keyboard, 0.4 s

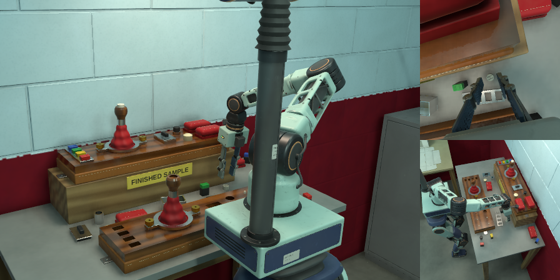R 82 678 1659, -11 98 14, 82 1 57, 40. Base. Camera 751, 1 32 95, 100 -3 0

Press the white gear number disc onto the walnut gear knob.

> f28 s3
